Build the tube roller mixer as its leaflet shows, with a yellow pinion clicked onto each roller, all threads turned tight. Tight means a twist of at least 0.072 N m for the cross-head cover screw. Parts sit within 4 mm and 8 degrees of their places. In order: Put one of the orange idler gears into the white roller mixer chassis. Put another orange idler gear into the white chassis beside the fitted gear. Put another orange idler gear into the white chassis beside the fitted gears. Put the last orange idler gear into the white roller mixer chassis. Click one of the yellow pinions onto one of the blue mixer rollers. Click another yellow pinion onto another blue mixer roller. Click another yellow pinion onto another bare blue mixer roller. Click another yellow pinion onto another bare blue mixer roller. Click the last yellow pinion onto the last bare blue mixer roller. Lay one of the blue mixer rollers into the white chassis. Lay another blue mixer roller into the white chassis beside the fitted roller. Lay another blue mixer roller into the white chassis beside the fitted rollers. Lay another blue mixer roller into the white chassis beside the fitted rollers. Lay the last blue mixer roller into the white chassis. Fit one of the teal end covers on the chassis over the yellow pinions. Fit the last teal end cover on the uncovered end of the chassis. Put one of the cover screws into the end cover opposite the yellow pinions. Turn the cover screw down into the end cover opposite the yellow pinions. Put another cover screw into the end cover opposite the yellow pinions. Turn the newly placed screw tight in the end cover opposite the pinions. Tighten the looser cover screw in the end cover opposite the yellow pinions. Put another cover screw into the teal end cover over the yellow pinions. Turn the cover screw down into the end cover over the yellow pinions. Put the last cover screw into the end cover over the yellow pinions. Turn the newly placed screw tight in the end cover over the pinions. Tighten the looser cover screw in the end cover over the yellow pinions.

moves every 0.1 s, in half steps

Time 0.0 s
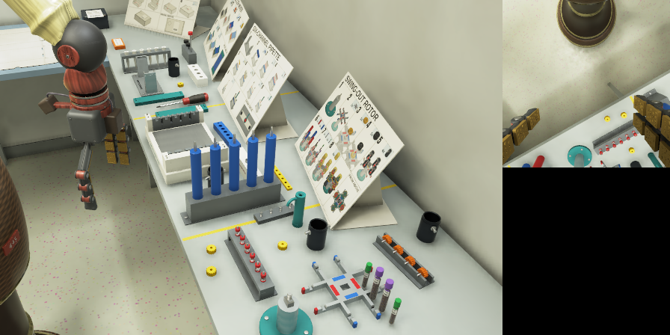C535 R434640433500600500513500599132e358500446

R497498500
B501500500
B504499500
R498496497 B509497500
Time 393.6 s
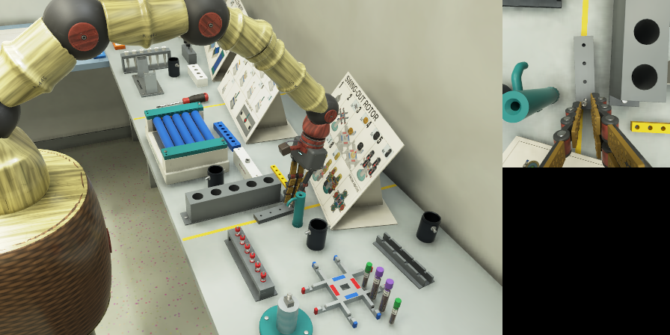C535 R535710510482598491454500589011e475573480

hold
hold
hold
R500496497500500500497
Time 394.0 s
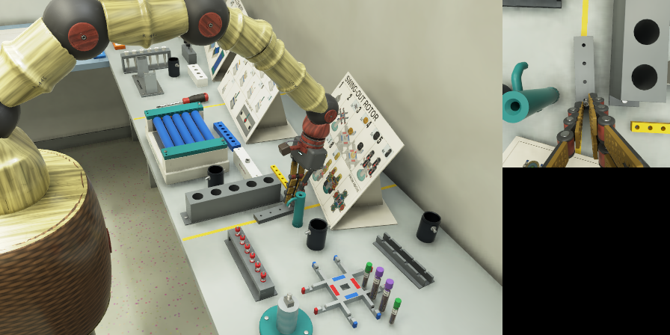C535 R535710510482598491454500589008e475573480

hold
hold
hold
hold
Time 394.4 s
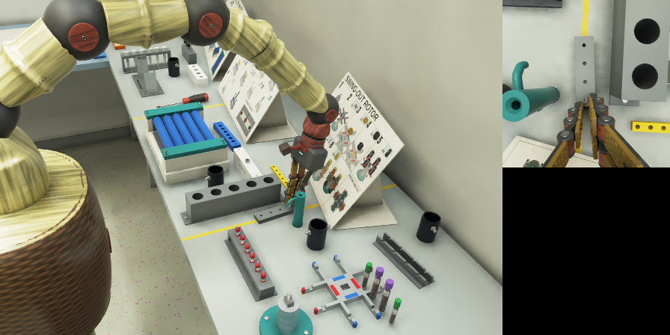C535 R535710510482598491454500589008e475573480

hold
R500482500
R503462500
R503436500
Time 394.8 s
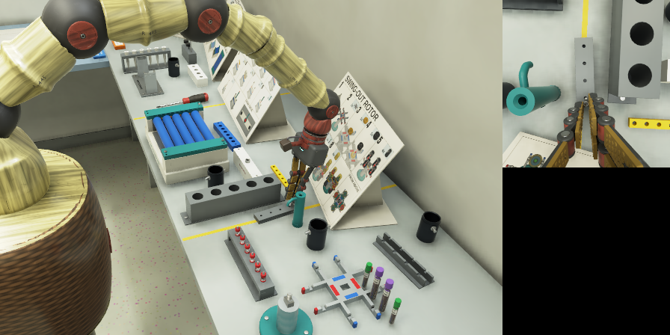C535 R535705510482598491454500589007e474571480

R502416499
R500390500502498499500
R490374503500492500500
R468382517501474502500
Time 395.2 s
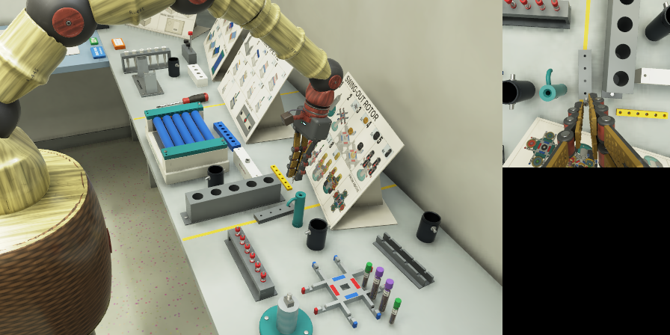C535 R535687510483598491452500588007e469557478

R444404533504456505500
R428440548505440506500
R423468551505434506500
R419490552503430508500
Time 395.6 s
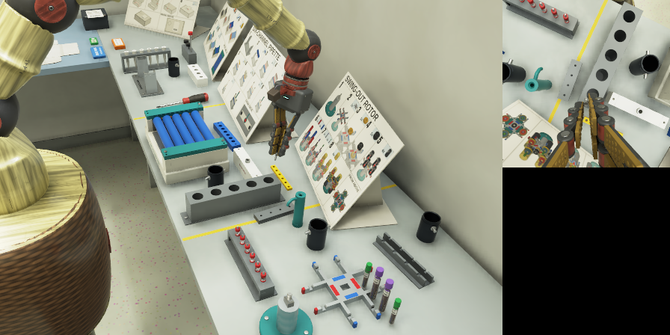C535 R521674520485598487420495560007e459545482

R422494552505430506500
R422496552505432506500
R421496551505432506500
R419496552506432505500
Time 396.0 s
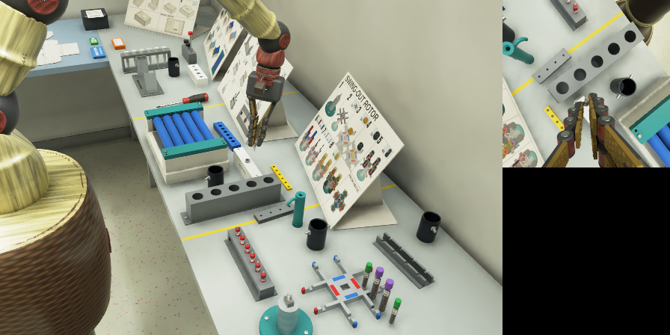C535 R505673531488598483402491516007e450541489

R419496552506432505500
R421496551505432506500
R423496551506432508500
R422496552508432507500
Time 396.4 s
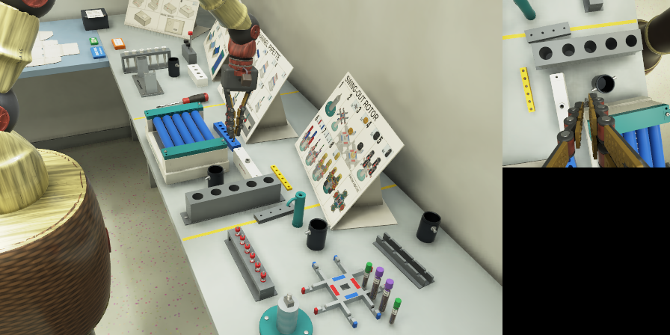C535 R492673541492598482404488475007e440537495

R421496551508432507500
R421494551506432505500
R422496552505432506500
R422498552505432506500
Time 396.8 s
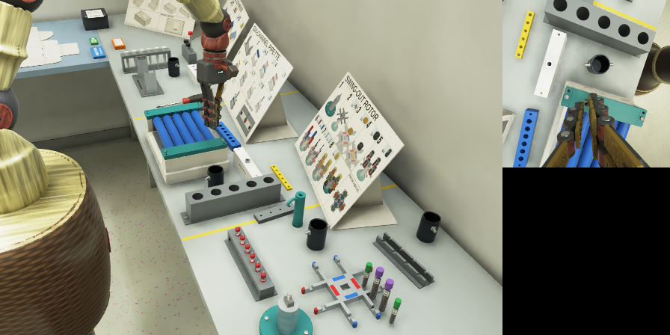C535 R474673554497599483431486429007e431535500

R423496554506432505500
R422496552508432507500
R421496551508432507500
R421496551506432505500
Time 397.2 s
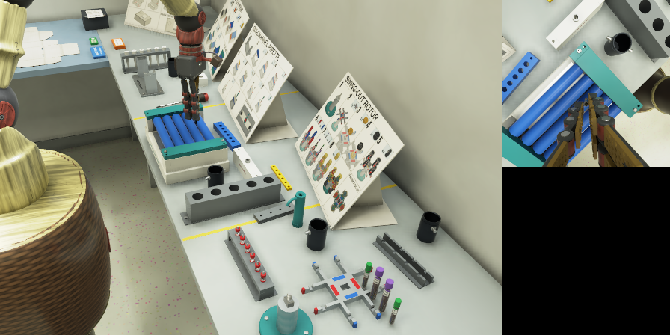C535 R459674565501599487472488405007e421533505

R422496552506432505500
R422496552505432506500
R422496552506432508500
R422496552506432508500
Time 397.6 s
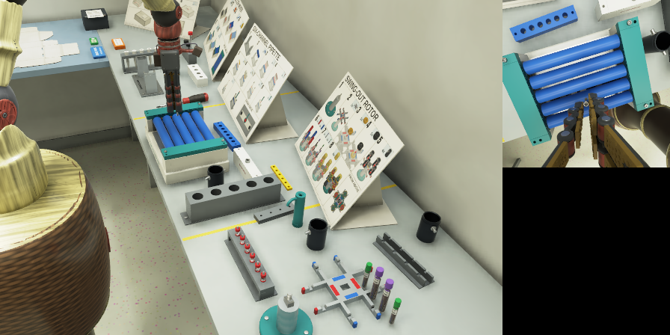C535 R443674576502600491519491402007e413533509

R422494552508430507500
R422496552506430505500
R422498552506434505500
R428504548506440505500
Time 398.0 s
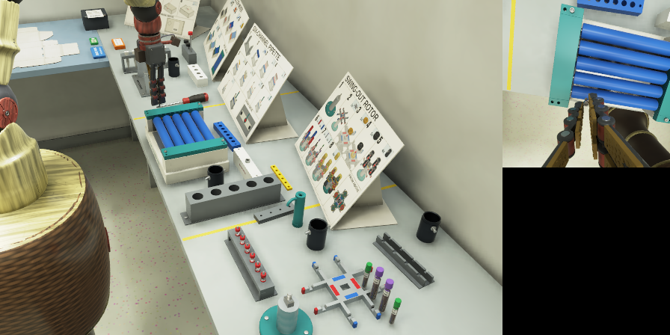C535 R428674587502600496562495421007e405534513

R438510540505446506500
R452518529504456505500
R464526522504468505500
R479528509504482502500
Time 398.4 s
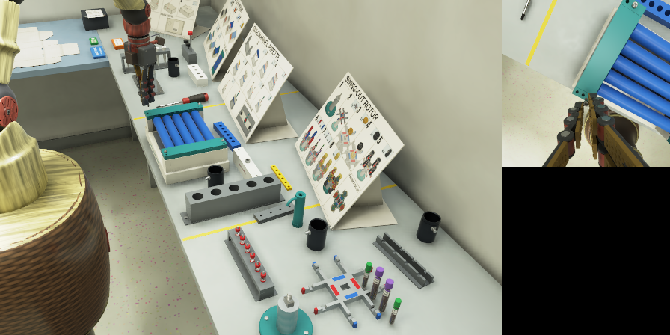C535 R419678594500600498581499442007e401538517

R491522502
R498510497
hold
hold
hold
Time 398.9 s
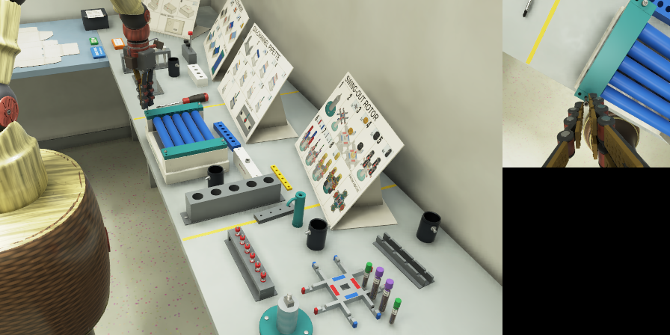C535 R418681594500600499582499443007e400540518

hold
R498498497
R498504497501502502500
R498508497
R499510496
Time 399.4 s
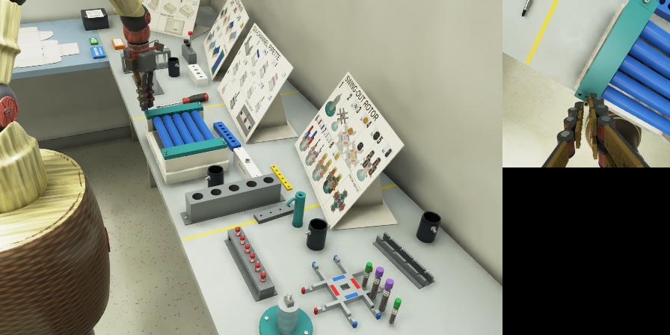C535 R418683594500600500581500442007e401540519

R499508498
R498508497
R499508498
R499508496
